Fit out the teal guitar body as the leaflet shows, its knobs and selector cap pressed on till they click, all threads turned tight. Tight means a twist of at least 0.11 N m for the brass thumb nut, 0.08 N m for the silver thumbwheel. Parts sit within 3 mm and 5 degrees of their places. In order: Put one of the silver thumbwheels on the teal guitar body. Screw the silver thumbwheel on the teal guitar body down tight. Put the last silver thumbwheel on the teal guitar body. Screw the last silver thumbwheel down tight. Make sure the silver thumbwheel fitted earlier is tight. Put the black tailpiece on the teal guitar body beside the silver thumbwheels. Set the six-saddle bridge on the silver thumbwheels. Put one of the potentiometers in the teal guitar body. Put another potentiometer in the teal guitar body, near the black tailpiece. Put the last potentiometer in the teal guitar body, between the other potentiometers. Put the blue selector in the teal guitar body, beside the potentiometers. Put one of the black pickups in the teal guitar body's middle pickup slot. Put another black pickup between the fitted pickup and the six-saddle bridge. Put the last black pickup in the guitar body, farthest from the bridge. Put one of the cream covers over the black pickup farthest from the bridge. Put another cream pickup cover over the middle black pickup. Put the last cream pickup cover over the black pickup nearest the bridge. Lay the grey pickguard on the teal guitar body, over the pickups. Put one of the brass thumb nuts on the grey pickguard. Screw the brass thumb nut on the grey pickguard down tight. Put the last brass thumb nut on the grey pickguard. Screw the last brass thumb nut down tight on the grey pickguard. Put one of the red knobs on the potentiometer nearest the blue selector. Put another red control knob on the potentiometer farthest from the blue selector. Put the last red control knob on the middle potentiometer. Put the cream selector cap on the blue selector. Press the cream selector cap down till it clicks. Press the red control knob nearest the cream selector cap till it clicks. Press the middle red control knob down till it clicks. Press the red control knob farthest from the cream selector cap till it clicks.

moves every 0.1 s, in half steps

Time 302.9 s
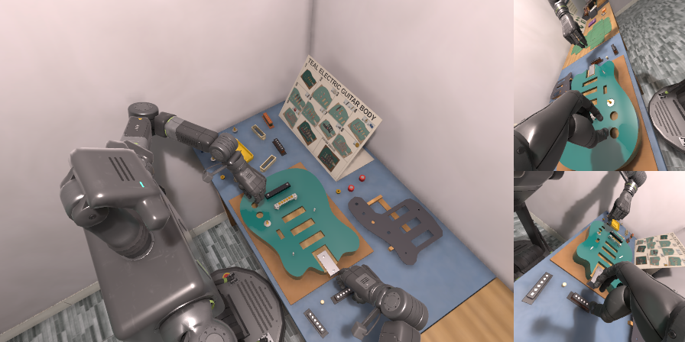C556 R547732298500600500447500585026t515526624i523567625m506567626r490540566l479539559e530676210 L477736375500600500422500563006t515469625i515438625m506457574r490460566l479461559e390686426

Le492554473
L500498500e495556470
Le495558466
Le498562461
Le500566454
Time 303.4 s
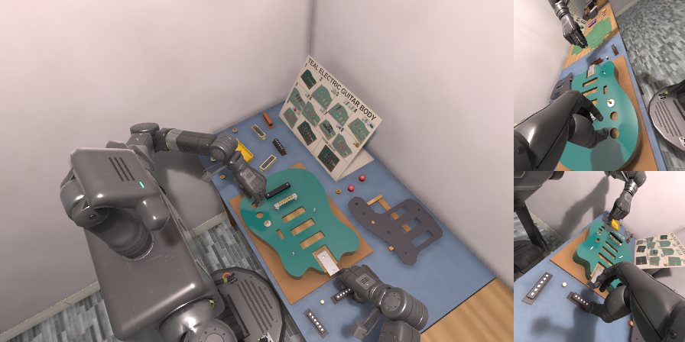C556 R547732298500600500447500585026t515526624i523567625m506567626r490540566l479539559e530676210 L477736375500600500422500563006t515469625i515438625m506457574r490460566l479461559e388701417

Le505568448
Le509566443
Le514566437
Le521566433
L500500500e526562429
